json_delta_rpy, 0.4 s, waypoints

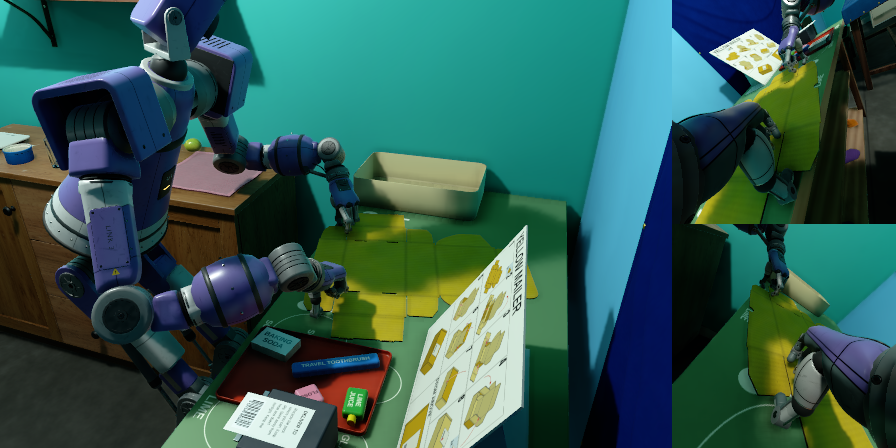R 414 -44 765, 6 18 -98, 29 94 19, 34, tips 13 13 110, 15 80 111, 6 44 74, -10 40 66. L 369 279 765, 11 -16 -98, -53 83 -19, 34, tips 13 -13 109, 15 -80 111, 6 -44 74, -10 -40 66. Base. Camera 679 -955 1461, -23 85 -47, 97 25 -2

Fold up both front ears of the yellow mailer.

{"right": {"position": {"x": -1.0, "y": 3.5, "z": 14.6}, "rotation": {"roll": 9.3, "pitch": -2.9, "yaw": -0.1}, "grip": 0.36, "thumb": {"thumb_x": 3.8, "thumb_y": -0.4, "thumb_z": 1.4}, "index": {"index_x": -0.2, "index_y": 0.1, "index_z": 0.0}, "middle": {"middle_x": -0.1, "middle_y": 0.1, "middle_z": -0.5}, "ring": {"ring_x": 0.0, "ring_y": 0.0, "ring_z": 0.1}}, "left": {"position": {"x": 0.1, "y": -3.6, "z": 17.2}, "rotation": {"roll": -7.6, "pitch": -4.3, "yaw": 0.7}, "grip": 0.36, "thumb": {"thumb_x": 4.0, "thumb_y": 0.1, "thumb_z": 1.1}, "index": {"index_x": -0.2, "index_y": -0.1, "index_z": 0.0}, "middle": {"middle_x": 0.0, "middle_y": 0.0, "middle_z": 0.1}, "ring": {"ring_x": 0.0, "ring_y": 0.0, "ring_z": 0.3}}, "base": {"forward": -0.1, "left": 0.0, "turn_left": 0.0}}
